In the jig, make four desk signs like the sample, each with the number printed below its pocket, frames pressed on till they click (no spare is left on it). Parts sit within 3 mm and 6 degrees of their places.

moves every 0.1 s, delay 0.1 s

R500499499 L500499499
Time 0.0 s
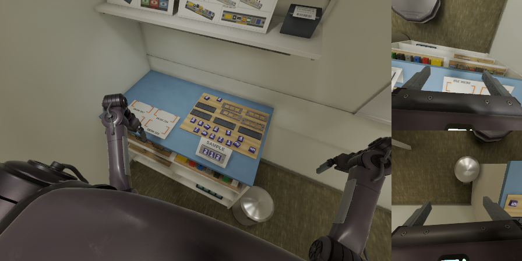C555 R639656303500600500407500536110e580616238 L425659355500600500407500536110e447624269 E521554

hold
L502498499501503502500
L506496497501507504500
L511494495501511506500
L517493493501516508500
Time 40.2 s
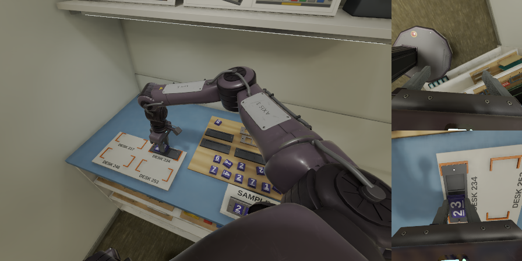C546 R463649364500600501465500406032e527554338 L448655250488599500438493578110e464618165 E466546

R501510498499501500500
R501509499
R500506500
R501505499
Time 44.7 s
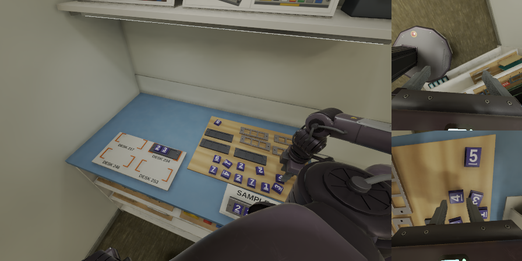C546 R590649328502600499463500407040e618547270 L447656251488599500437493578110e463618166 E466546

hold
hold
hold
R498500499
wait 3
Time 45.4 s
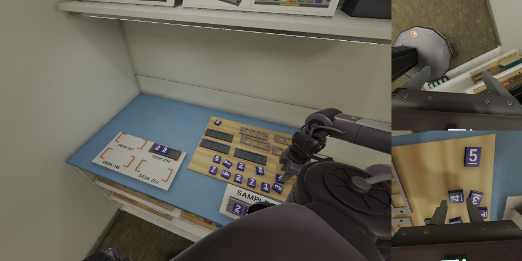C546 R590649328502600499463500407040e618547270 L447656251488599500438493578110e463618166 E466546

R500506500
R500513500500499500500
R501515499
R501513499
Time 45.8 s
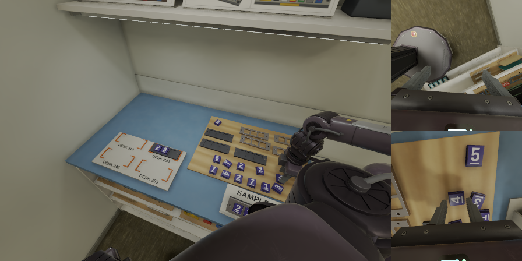C546 R590653329502600499464500407040e618547272 L447656251488599500437493578110e463618166 E466546

R499509499e500504503
R499505499500500500460
hold
hold
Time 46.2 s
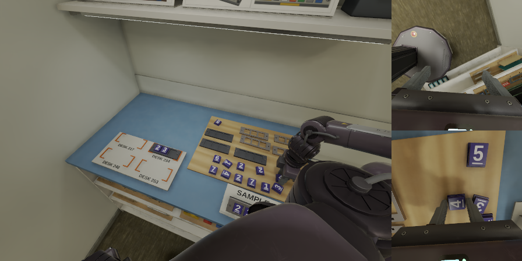C546 R590657329502600499464500407040e617548274 L447656251488599500438493578110e463618166 E466546

hold
hold
hold
hold
R500493499
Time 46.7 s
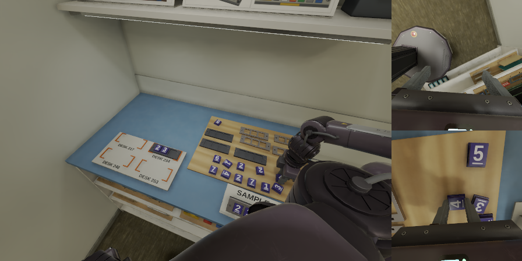C546 R590657329502600499464500407032e617548274 L447656251488599500437493578110e463618166 E466546

R499487499
R497484499
R493483501
R482485504
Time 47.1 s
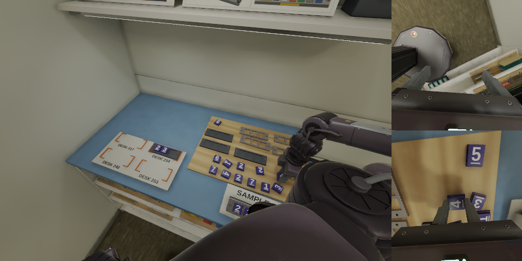C546 R590652329502600499464500407032e617548272 L447656251488599500437493578110e463618166 E466546

R470489507
R457493511500499500500e495510531
R448496514
R444497515
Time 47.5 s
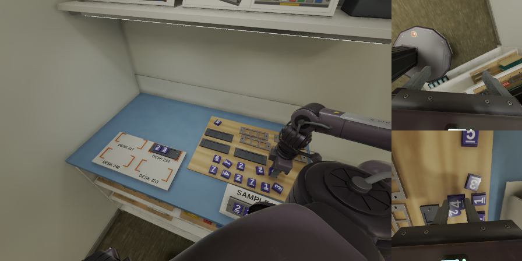C546 R577647332502600499464500407032e616549280 L447655251488599500438493578110e463618166 E466546

R442499514
R442499515
R442499515
R442499514
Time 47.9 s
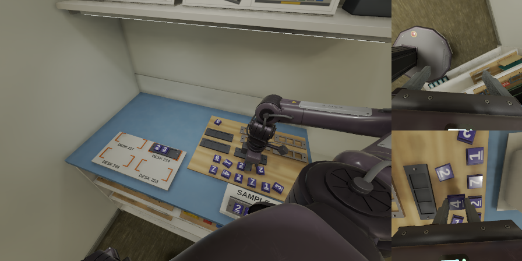C546 R552646339502600499464500407032e608553302 L447655251488599500437493578110e463618166 E466546

R443499514e460505546
R442499514e454503543
R442499515e451503538
R442499514e449500533
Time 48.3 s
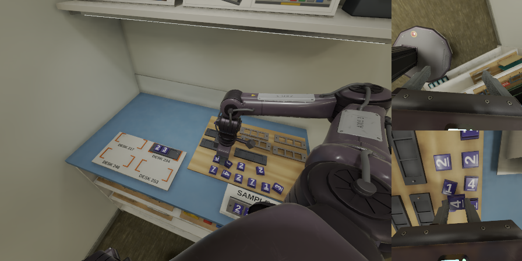C546 R526647346502600499464499407032e590556323 L447656250488599500437493578110e463618165 E466546

R442499514e445492529
R443499514501499500500e442488525
R443499514e441488518
R443500514e439488512
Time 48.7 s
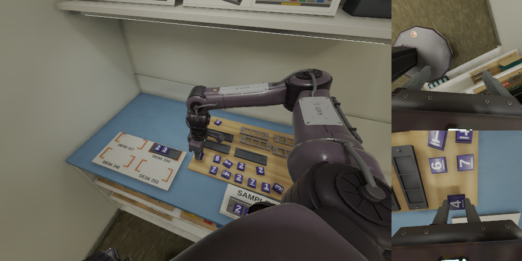C546 R501647353503600499465500406032e565553336 L448656250488599500437493578110e463618165 E466546

R446501514e439490506
R455503511
R465504508
R480503504
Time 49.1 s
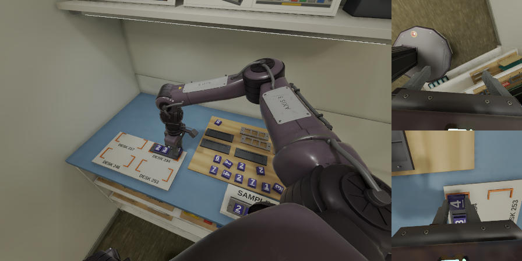C546 R478648359503600499465500406032e541550339 L448656250488599500437493578110e464618165 E466546

R491501501
R498500500
hold
hold
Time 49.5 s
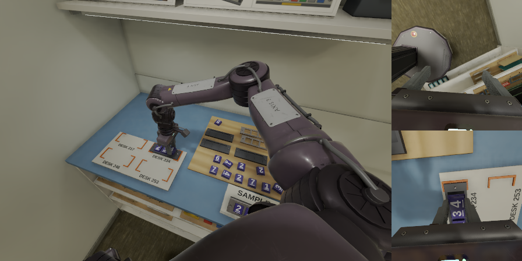C546 R472649361502600499465500406032e534551339 L448656250488599500438493578110e464618165 E466546

hold
R500499499
R500500499
R500504499
R499509500
R499509500
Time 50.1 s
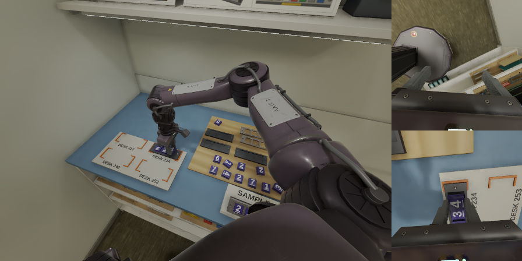C546 R472650361502600499465500406032e534552339 L448656250488599500437493578110e464618165 E466546

R500507499
R501505498
R501504498
hold
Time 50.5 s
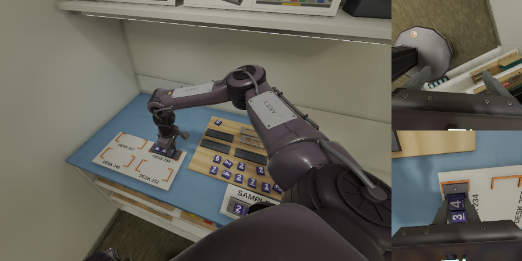C546 R471653361502600499465500406032e533553339 L448656250488599500437493578110e464618165 E466546

hold
R501501499
R501499499
R502498498
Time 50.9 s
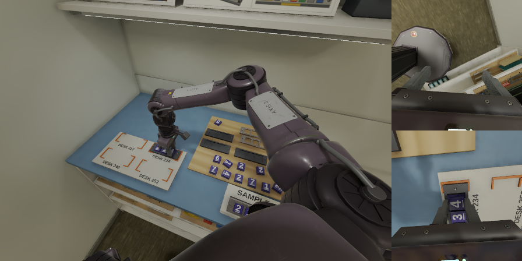C546 R471653361502600499465500406032e533554339 L448656251488599500438493578110e464618165 E466546

hold
R501499499
R500501499
R500503499
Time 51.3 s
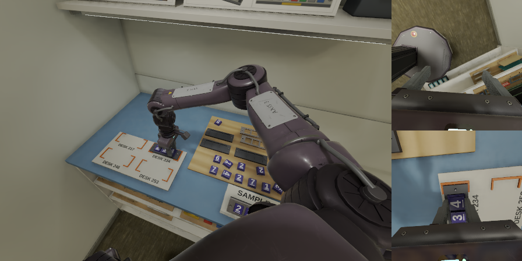C546 R472653361502600499465500406032e534553339 L448656250488599500437493578110e464618165 E466546

R500503499
R501502499
hold
hold
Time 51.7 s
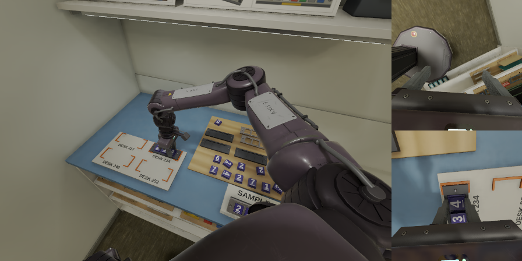C546 R472654361502600499465500406032e533554339 L448656250488599500437493578110e464618165 E466546

R500500499500500500510
R500500499500500500508
hold
hold
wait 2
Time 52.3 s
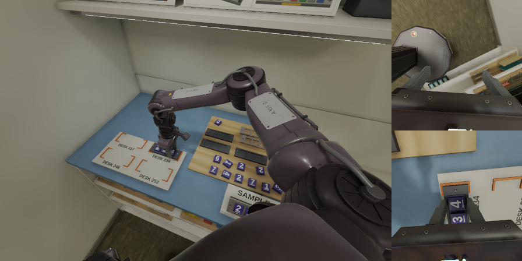C546 R472655361502600499465500406040e533554339 L448656250488599500438493578110e464618165 E466546

R500496498
R500490499
R502486499
R504486499
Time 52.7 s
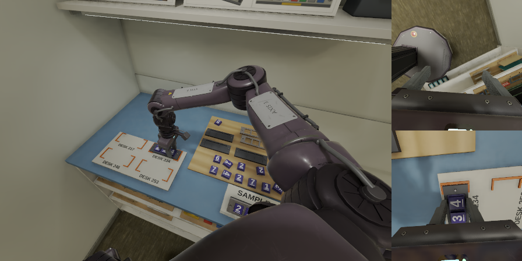C546 R472653361502600499465500406040e534553339 L448656250488599500437493578110e464618165 E466546

R512488501500501500523
R525490502e521491501
R538493504
R550495506
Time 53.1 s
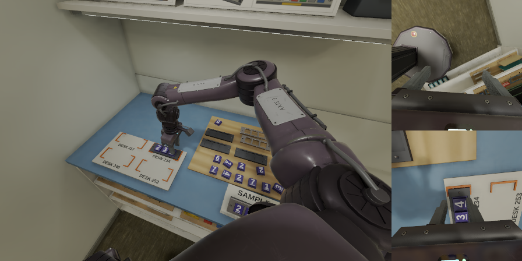C546 R478648362502600499464500407040e540550339 L448655250488599500438493578110e464618165 E466546

R558497506
R560499506
R560500507e547498488
R560500507500500500500e547497484
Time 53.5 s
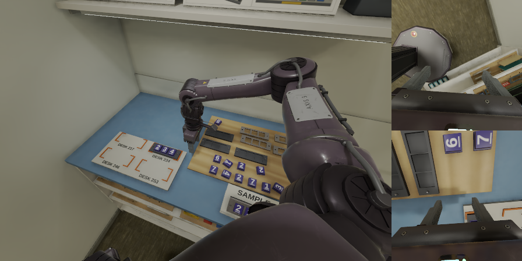C546 R501646365502600499464500407063e562548337 L448655250488599500437493578110e464618165 E466546

R559499506
R559499506500500500500
R560499507
R560499506
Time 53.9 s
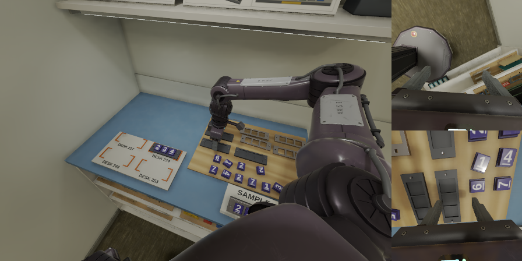C546 R528646368501600499464500407063e582549329 L448655250488599500438493578110e464618165 E466546

R559499506
R560499507
R560499507
R559499507501500500500
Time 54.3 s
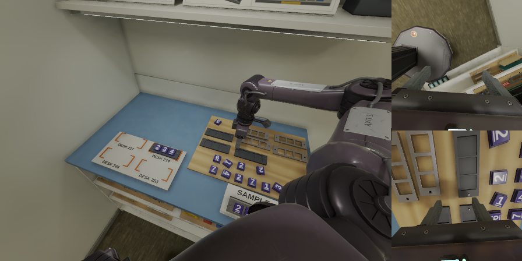C546 R555646372501600499464499407063e596552318 L447655250488599500438493578110e464618165 E466546

R559499506
R560499506500501500500
R559499507
R559499506
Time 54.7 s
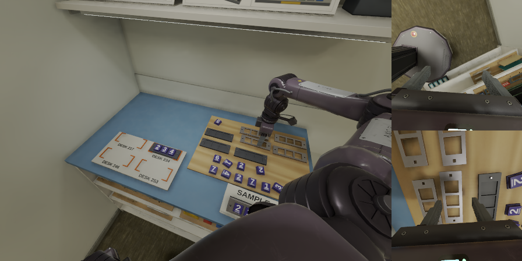C546 R581646375500600499464499407063e603554309 L447655250488599500438493578110e463618165 E466546

R559499506501500500500
R558501506
R552502506
R542502505
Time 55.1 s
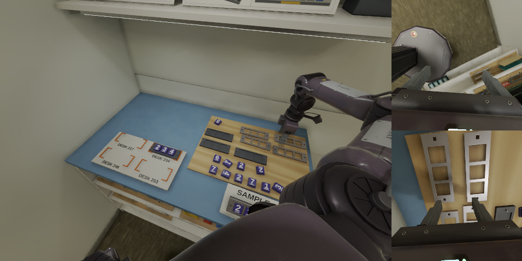C546 R608647378500600499464499407063e604555309 L447655250488599500437493578110e463618165 E466546

R528501503
R514500501
R506500499
hold
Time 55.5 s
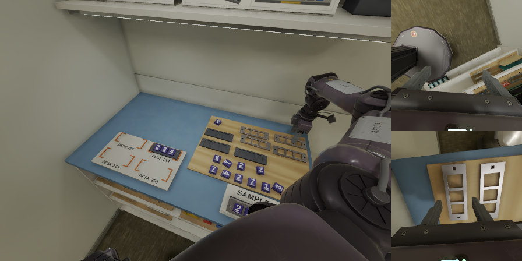C546 R621648380500600499464499407063e600554313 L447655250488599500437493578110e463618165 E466546

hold
hold
R499498499
R499500499
R499507498
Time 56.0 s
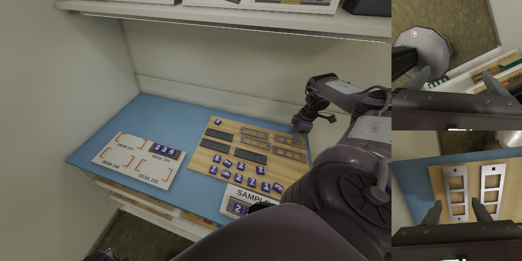C546 R622648380500600500464500407063e600555313 L447655250488599500438493578110e463618165 E466546

R498513498500501500500
R498516498
R499515498
R499510498
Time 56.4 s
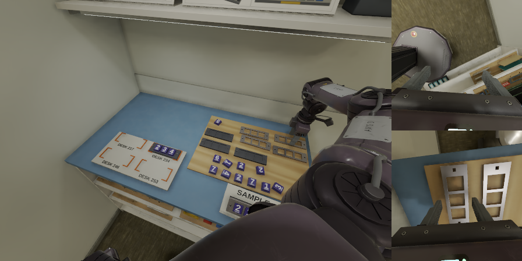C546 R622653380500600499463500407063e598555315 L447655250488599500438493578110e463618165 E466546

R500505499501500500460
R500502499501500500460
R499500498500500500460
R499499498
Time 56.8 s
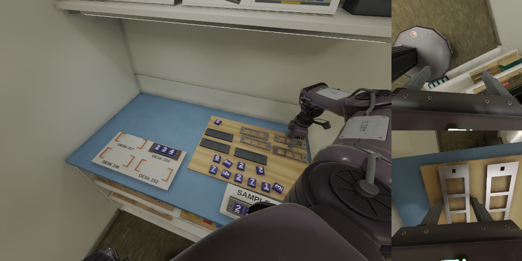C546 R622657380500600500463500407063e598556315 L447655250488599500437493578110e463618165 E466546

hold
R500498499500500500460
R500497499500500500490
R500492498500500500490
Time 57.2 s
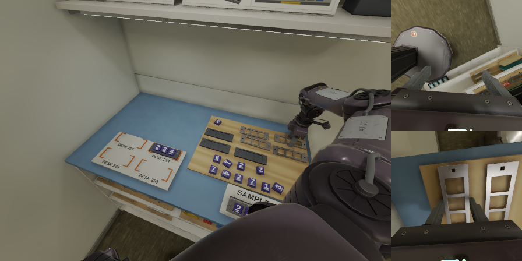C546 R622657380500600500463500407051e598556316 L447655250488599500438493578110e463618165 E466546

R499486498501500500490
R496481498
R493479497
R482482497
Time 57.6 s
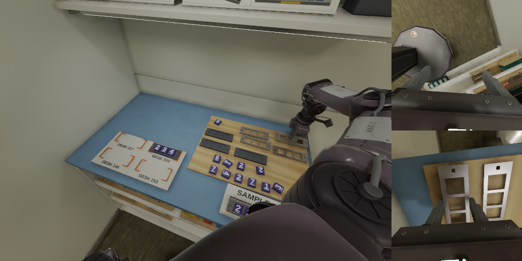C546 R621652380500600500463500407051e600555313 L447655250488599500437493578110e463618165 E466546

R469486496
R457491494
R448495493
R443497493
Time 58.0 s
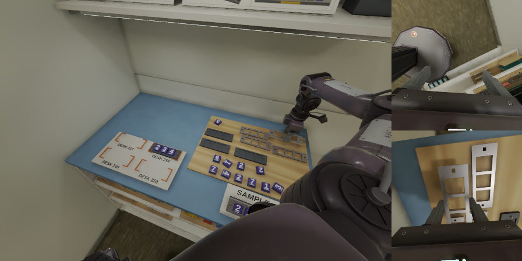C546 R608647379500600500463501407051e604554308 L447655250488599500437493578110e463618165 E466546

R442498493
R441499493499499501500
R441499493
R442499493
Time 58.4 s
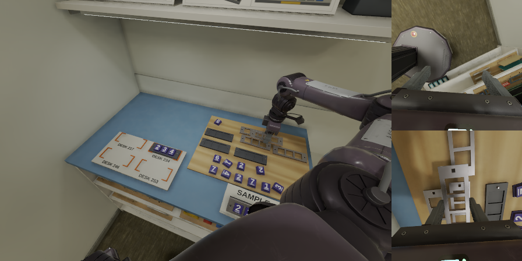C546 R583646376500600500463500407051e603554309 L447655250488599500437493578110e463618165 E466546

R441498493e486496518
R441498493e482495521
R441499493e478495523
R442499493500499500500e475496523
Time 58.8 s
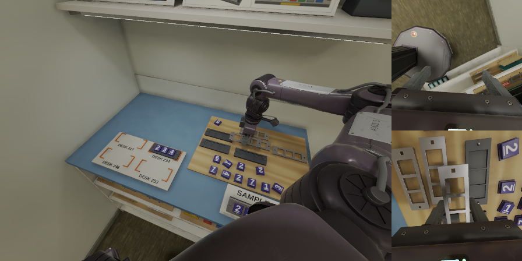C546 R557647374500600500463500407051e597553317 L447656250488599500437493578110e463618165 E466546

R442498493e472497524
R442498493e466497523
R442499493
R442499493
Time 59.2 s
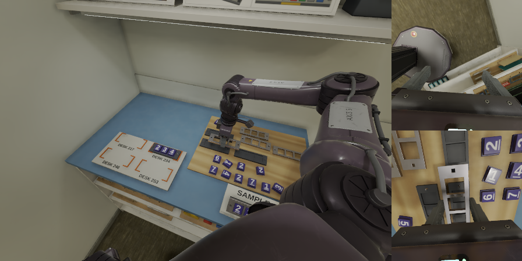C546 R531647371500600500464500407051e584552327 L447655250488599500438493578110e463618165 E466546

R441499493
R441498493
R442498493e452501513
R442498493e451499512
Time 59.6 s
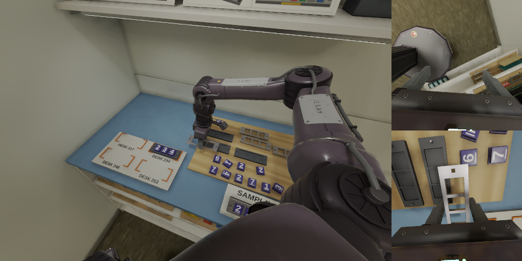C546 R505647368500600499464499407051e566552336 L448655250488599500437493578110e463618165 E466546

R442499493501499500500
R443501493e445498503
R446502493e445498498
R454502495e453500496
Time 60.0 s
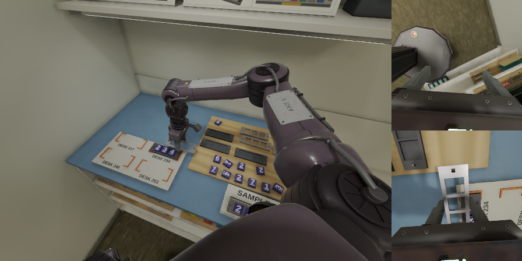C546 R479647366500600500465500406051e543552339 L448655250488599500438493578110e464618165 E466546

R465503495
R480502497
R491501498
R497500499
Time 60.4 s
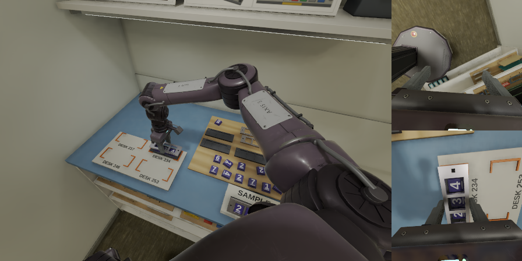C546 R464649364500600500465500406051e527552338 L448655250488599500437493578110e464618165 E466546

hold
hold
hold
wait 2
R502498499
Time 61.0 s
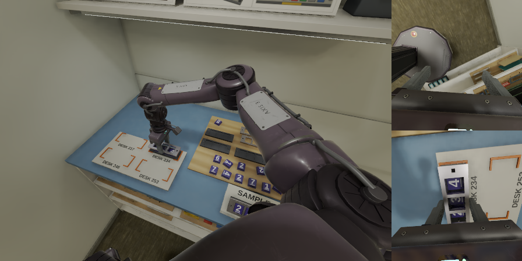C546 R463649364500600500465500406051e526553337 L448655250488599500437493578110e464618165 E466546

hold
R501499499
hold
hold
R501503499
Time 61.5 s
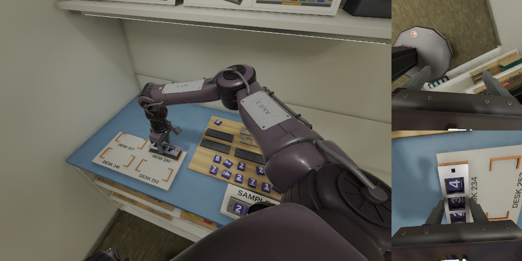C546 R463649364500600500465500406051e527553337 L448655250488599500437493578110e464618165 E466546

R501507498
R500507498500501501500
R500505499
R501506499500500500500
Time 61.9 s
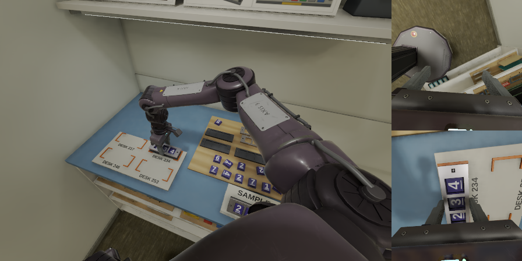C546 R463652364499600500464500407051e527554337 L448655250488599500437493578110e464618165 E466546

R501506499
R500504499
hold
hold
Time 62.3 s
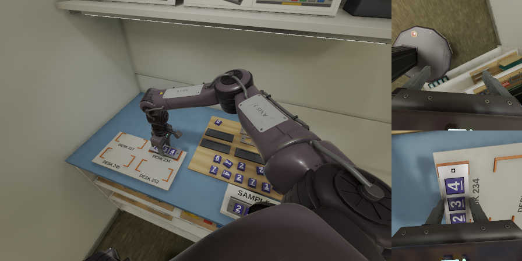C546 R463654364500600500464500407051e526556337 L448655250488599500437493578110e464618165 E466546

R500502499
R500505499
R500508499
R500510499
R501511499
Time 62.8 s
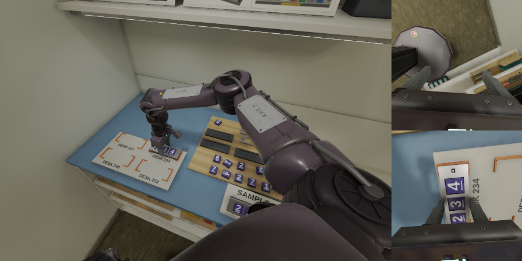C546 R463654365500600500464500407051e525556338 L448655251488599500438493578110e463618166 E466546

R501512499
hold
R501511499
R501507499
R501502499
